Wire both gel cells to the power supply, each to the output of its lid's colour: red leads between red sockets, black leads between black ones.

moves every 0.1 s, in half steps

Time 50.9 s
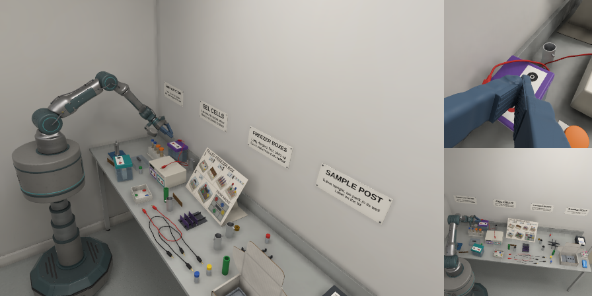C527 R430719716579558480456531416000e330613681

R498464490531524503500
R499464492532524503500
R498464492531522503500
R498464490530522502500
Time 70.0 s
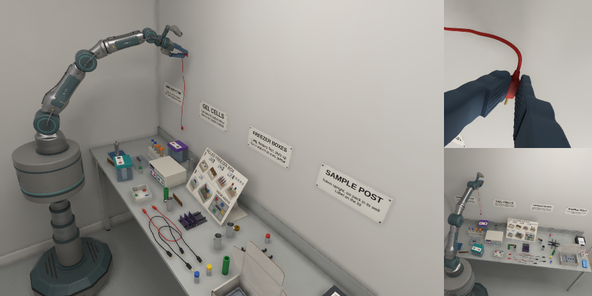C527 R453568710580539545548413491011e321577642

R496498494
R496498490497500501500
R494498482
R495500474497502503500
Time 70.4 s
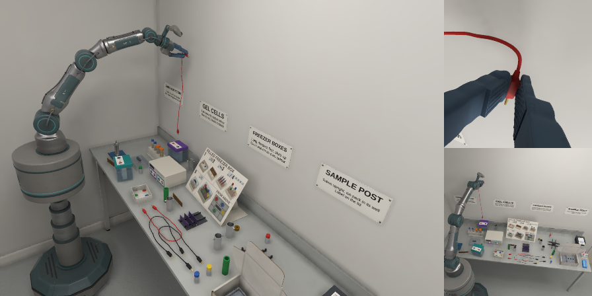C527 R453568708580540544548413492011e320576641

R497500466495502502500
R497500460494502504500
R497500454494504504500
R495500447492504503500
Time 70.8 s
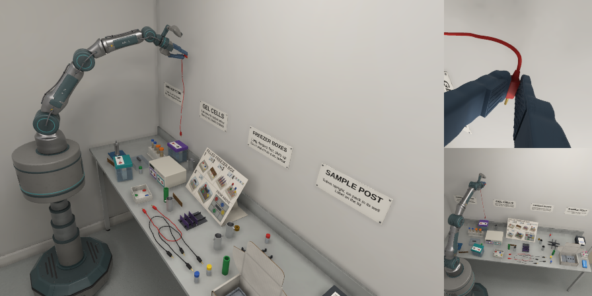C527 R453569700580544541550414494011e319575638

R496500437492504505500
R496502430492504505500
R497500425492504506500
R494502418492506506500
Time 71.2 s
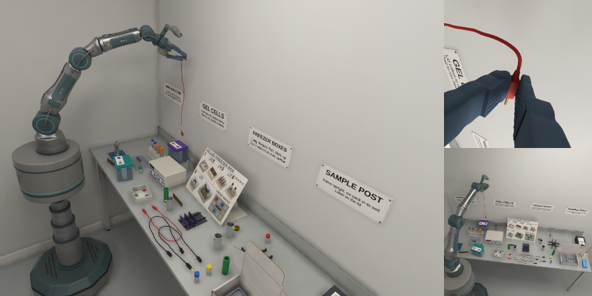C527 R453569685579549536553415498011e317573633

R493502411492506506500
R491502407490506505500
R488502407489506507500
R487504409491506508500
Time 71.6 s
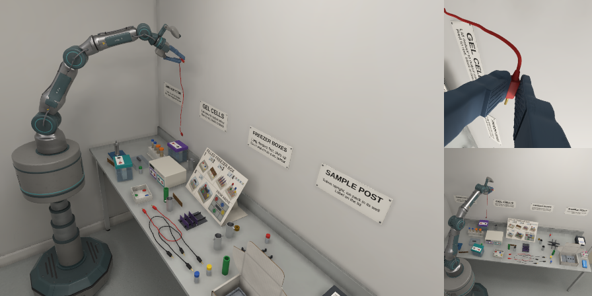C527 R452571665578555530557418501011e315570627

R486502413492506506500
R484502419493506504500
R485502426495504505500
R485498433495504503500
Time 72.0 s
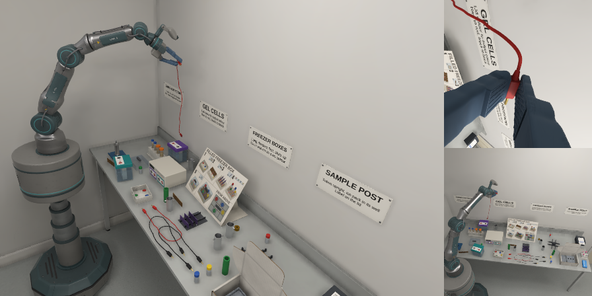C527 R450572649577559525560420502011e312568621

R487500442495504503500
R486500450495504503500
R489498455498504502500
R492498462498504502500
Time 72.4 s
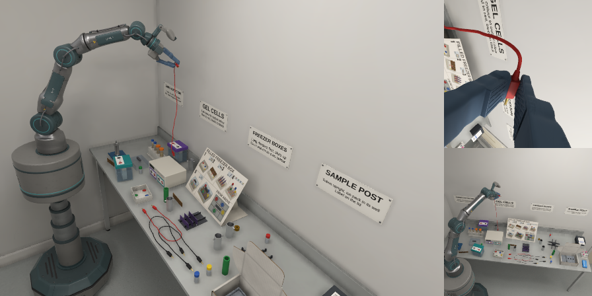C527 R448572636576561521562422503011e310567618

R492498468
R492498476
R493498482500502500500
R494498489
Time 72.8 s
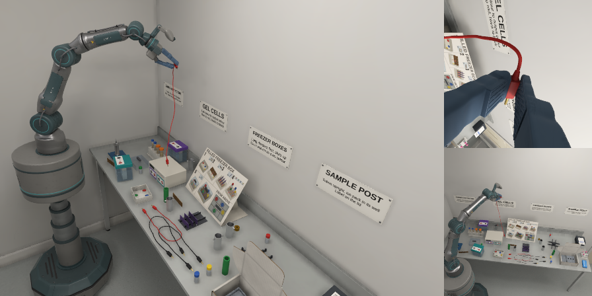C527 R448572630576562519563422503011e309567617

R495498495
hold
hold
hold
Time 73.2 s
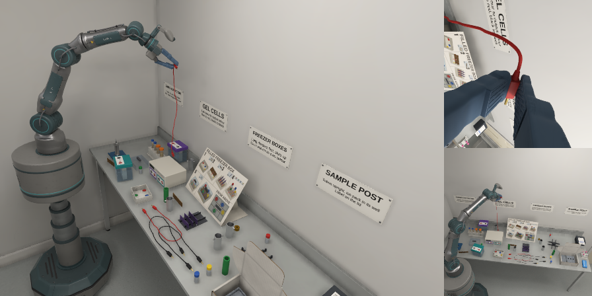C527 R448572629576562519563422502011e309567616

hold
R494496501
R493494503
hold
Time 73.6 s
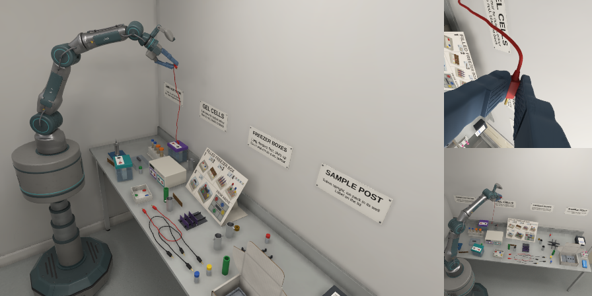C527 R447572629576562519563422502011e309566616

hold
hold
hold
hold
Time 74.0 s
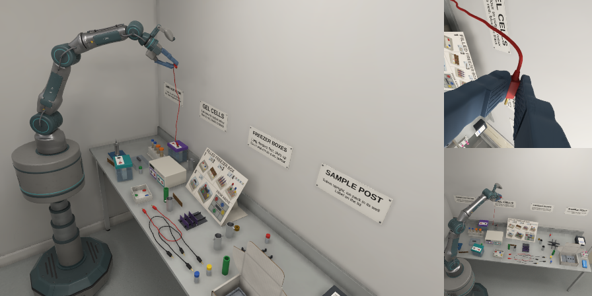C527 R447572630576562519563422502011e309566616

hold
hold
hold
hold
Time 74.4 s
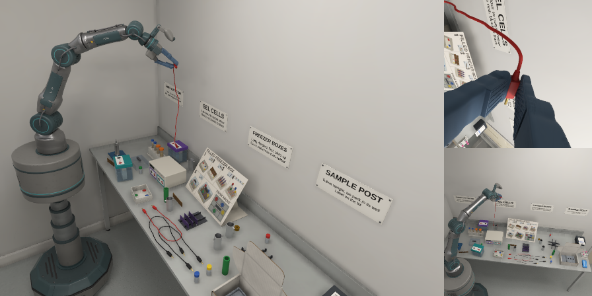C527 R447572630576562519563422502011e309566616

hold
R496504499
R496512499500498502500
R496522499501498506500
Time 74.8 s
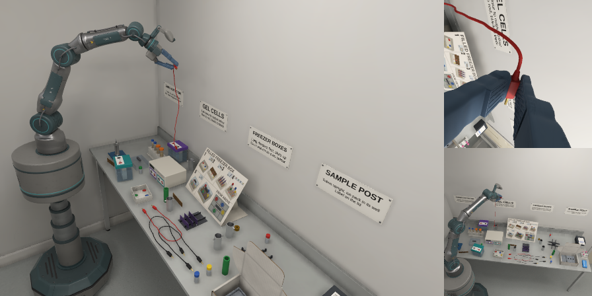C527 R447574629576562519563422503011e309566616

R498532500502496509500
R500546500502496511500
R500556500504496511500
R500568500506494513500
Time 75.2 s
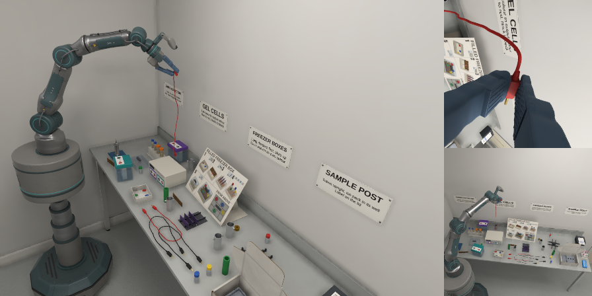C527 R448584629570567523569427503011e311567616

R498578500505492515500
R500588502508492518500
R498596508510492519500
R494598515512490519500
